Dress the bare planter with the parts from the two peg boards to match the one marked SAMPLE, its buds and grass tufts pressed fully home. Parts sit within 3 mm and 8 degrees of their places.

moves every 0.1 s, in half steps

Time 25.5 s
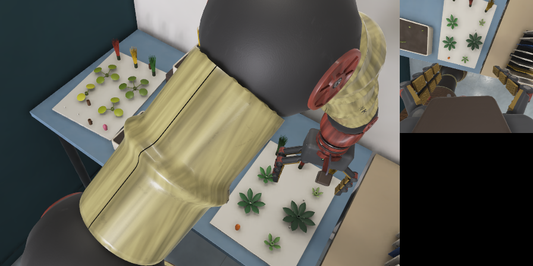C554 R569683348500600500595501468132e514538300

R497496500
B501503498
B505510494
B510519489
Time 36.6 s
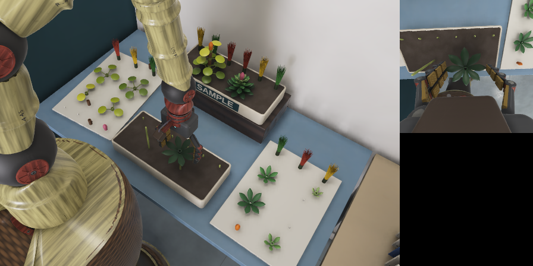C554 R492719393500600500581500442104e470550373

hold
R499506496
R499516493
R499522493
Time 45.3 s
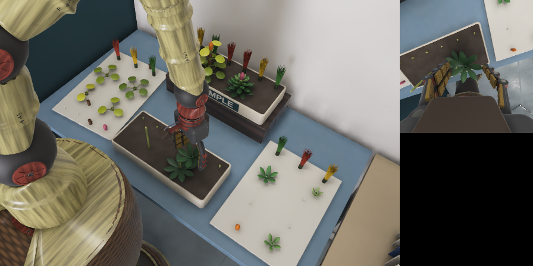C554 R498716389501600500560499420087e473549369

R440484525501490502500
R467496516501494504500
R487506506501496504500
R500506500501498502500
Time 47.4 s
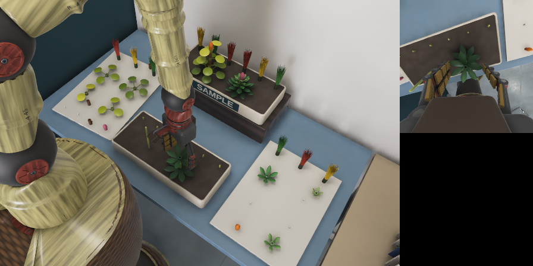C554 R491725392500600500564500423087e473554376

R499500498
hold
hold
R499508498
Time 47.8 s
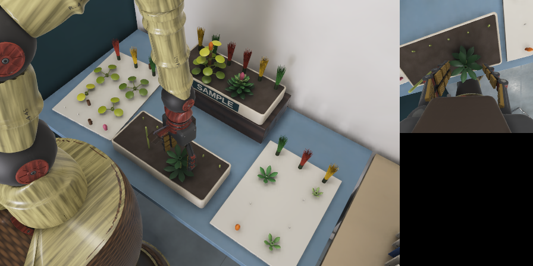C554 R491726392500600500564500423087e474555376

R499522498
R499538498
R499548498
R499540498
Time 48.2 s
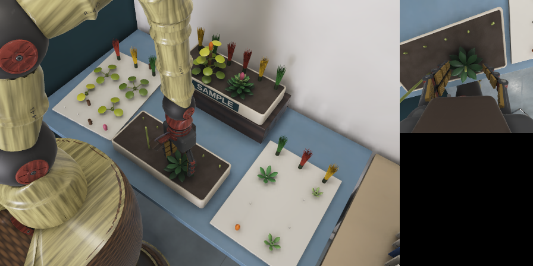C554 R492735392500600500564500423087e478562380

R499524498502500499515
R499508498
R499500498
R499498498500500500500
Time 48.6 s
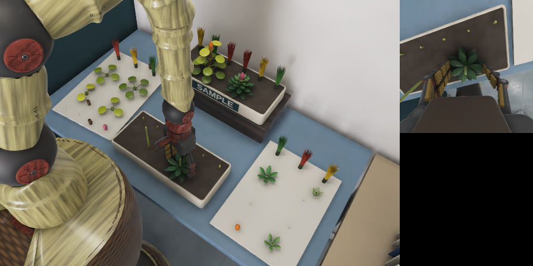C554 R491737392500600500564500423089e480565381

hold
hold
hold
hold
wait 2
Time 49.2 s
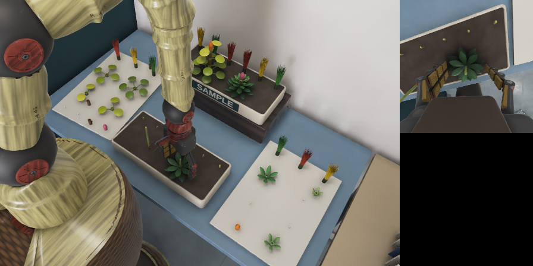C554 R492737392500600500564500423102e480565381

R499484498
R503470497500500500482
R524458498
R550458498
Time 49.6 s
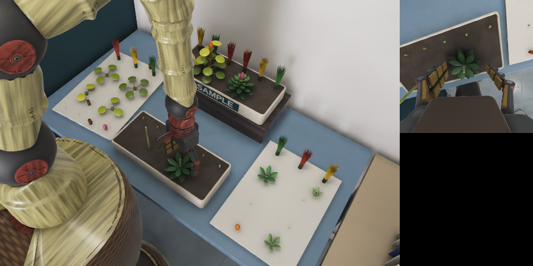C554 R495731392500600500564500423102e478560378

R580474497
R603492497
R613508497
R610514496
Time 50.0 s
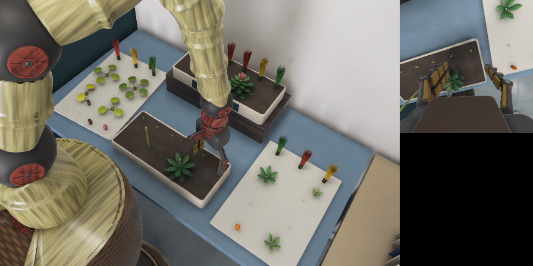C554 R517731392499600500564501423094e487562373

R607518496
R607520496
R606522497
R606524497
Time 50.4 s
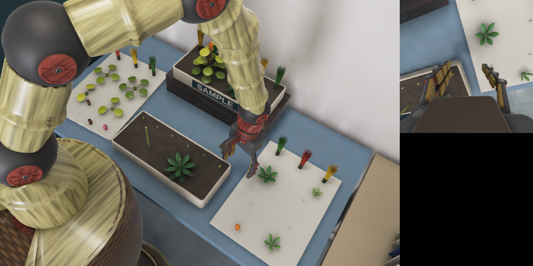C554 R541736392499600500564501423084e499571371

R604526499
R600528497
R583526498
R564522500
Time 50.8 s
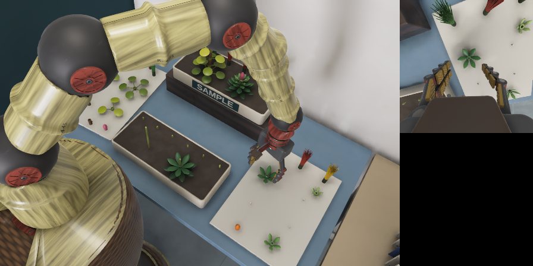C554 R562742392499600500564501423084e510583369

R534518501
R510512500
R500504500
hold
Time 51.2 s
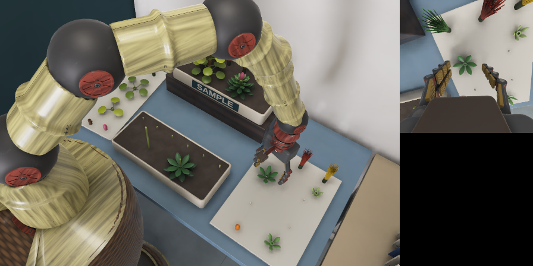C554 R565745392500600500564500423084e512587369

hold
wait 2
R494498499
R493496501
hold
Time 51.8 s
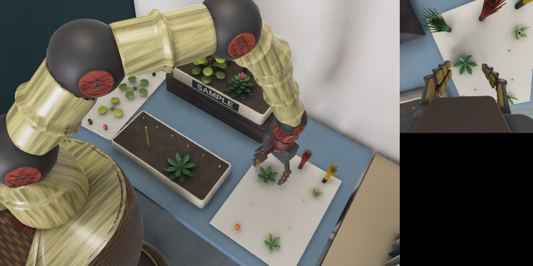C554 R565745392500600500564500423084e512587369

hold
hold
R497510500
R496520501
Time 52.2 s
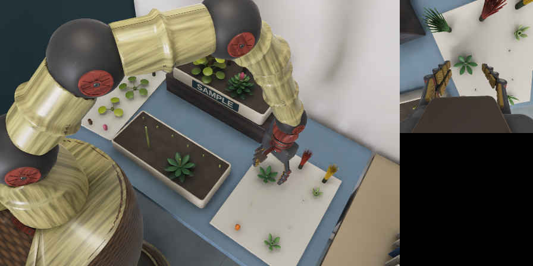C554 R565746392500600500564500423084e512588369

R494522502
R498514501
R497508500
hold
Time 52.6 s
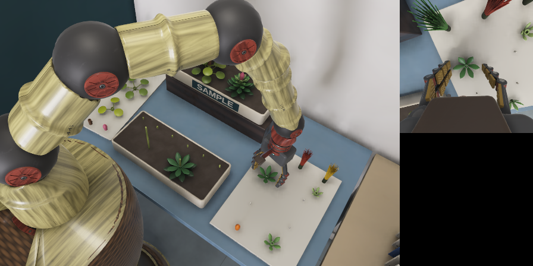C554 R564751392500600500564500423084e514592370

hold
R497494500500500500479
hold
hold
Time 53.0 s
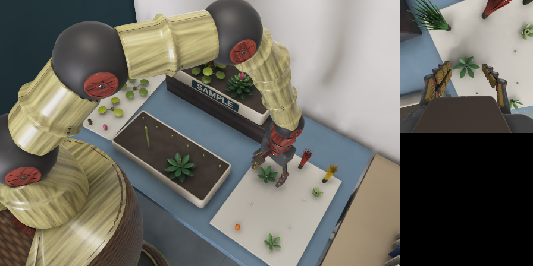C554 R564750392500600500564500423084e513592370

hold
hold
hold
hold
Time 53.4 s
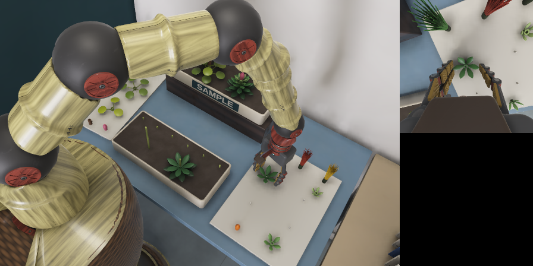C554 R564750392500600500564500423068e514592370

hold
hold
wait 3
R497488500
R494474499
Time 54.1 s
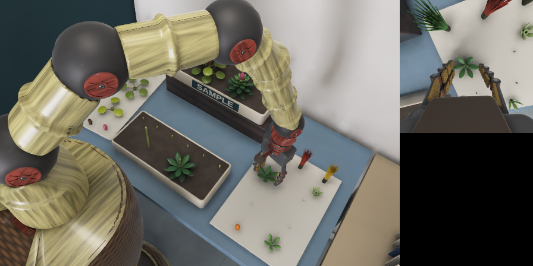C554 R564750392500600500564500423067e513591370

R484454500500496500500
R469440499500492500500
R446434500500486500500
R423436500500482500500
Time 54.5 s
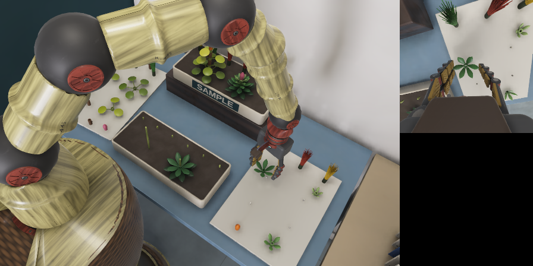C554 R558739392501600500568500427067e507579369

R409444501498480501500
R404450502498482501500
R403456501500484503500
R403460501500486503500
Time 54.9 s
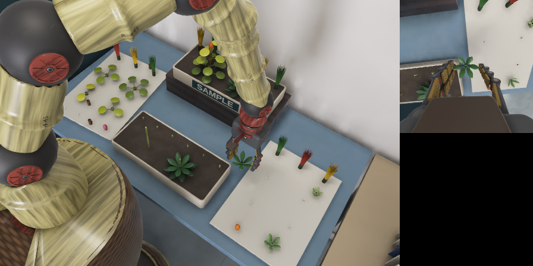C554 R538728392501600500578499437067e495565370

R400462500500486503500
R398462500500486503500
R398464500500486503500
R399464502501486502500
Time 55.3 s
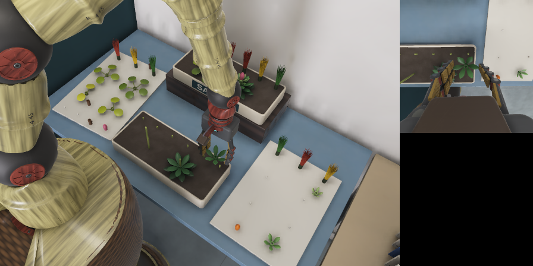C554 R516720392501600500584499445067e481555370

R402466502501486502500
R403470501500484503500
R418480499500480503500
R438488499500480503500
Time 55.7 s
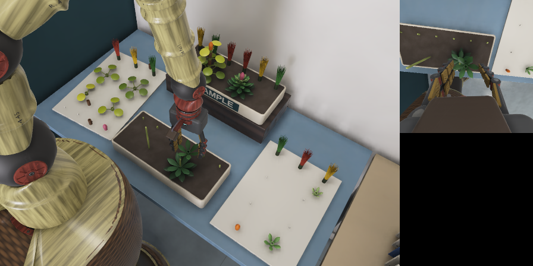C554 R496714392501600500590499457067e468547369

R464498500500486503500
R487506500
hold
R500500497
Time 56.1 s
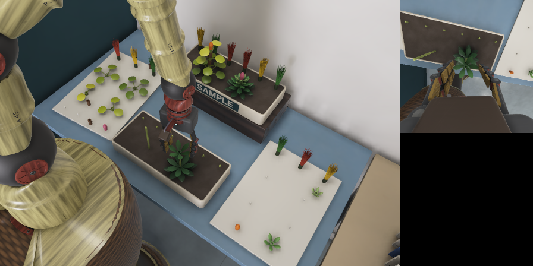C554 R491715393500600500593500462067e467547370

hold
hold
hold
hold
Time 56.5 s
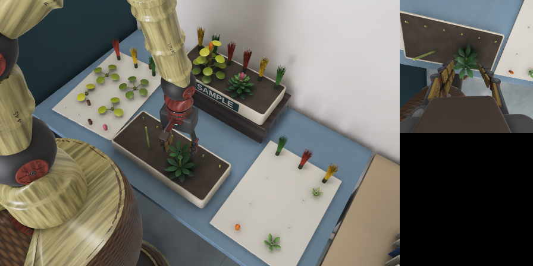C554 R491715392500600500593500462067e467547370

R500498497
hold
hold
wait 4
R500506497
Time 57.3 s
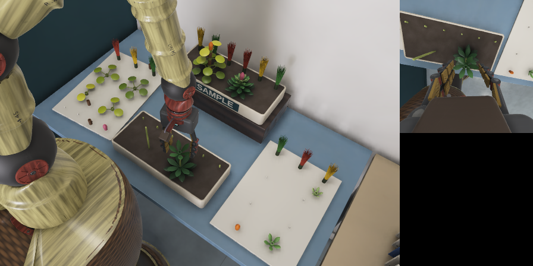C554 R492715392500600500593500462067e467547370

R500518497
R499526498502498499500
R500526500
R499520498
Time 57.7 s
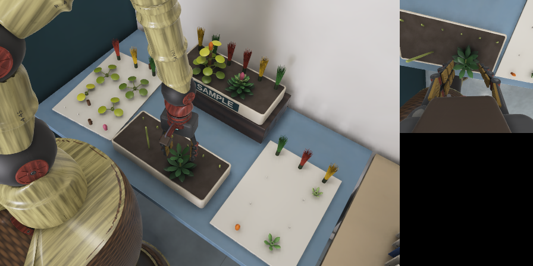C554 R492720392500600500593500463067e470551373

R499514498
R497510497
R497508497
R499504498
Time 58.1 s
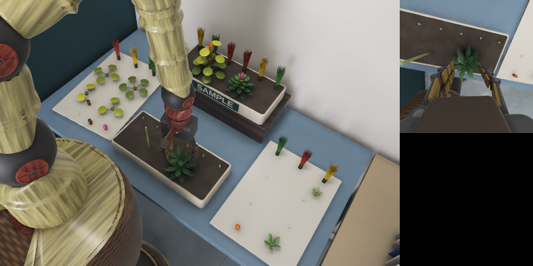C554 R492724392500600501593500463067e472553374

hold
hold
hold
R499506498
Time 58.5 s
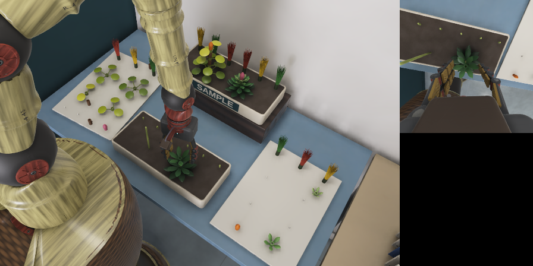C554 R492724392500600500593500463067e472554375

R499516498
R499528498
R499536498
R499530498
